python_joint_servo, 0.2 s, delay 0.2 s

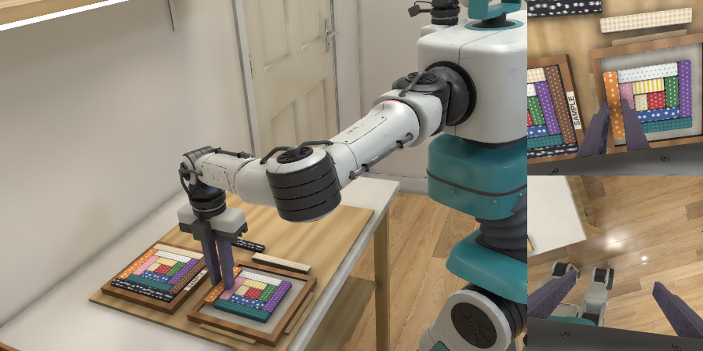R joints 115 54 -89 129 -64 98 -104, 316 -197 251, 0 0 -100, 0 -100 0, 128. L joints 96 104 -108 108 85 -78 -61, 289 544 44, 0 0 -100, -91 -42 0, 21. Torso joints 353. Camera -473 916 669, 75 -50 -43, -59 -80 -11
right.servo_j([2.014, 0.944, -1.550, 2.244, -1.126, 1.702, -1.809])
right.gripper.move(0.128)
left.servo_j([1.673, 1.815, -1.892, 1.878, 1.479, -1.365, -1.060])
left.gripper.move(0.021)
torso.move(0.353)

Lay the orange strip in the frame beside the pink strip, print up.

left.servo_j([1.672, 1.818, -1.893, 1.881, 1.476, -1.361, -1.059])
left.gripper.move(0.036)
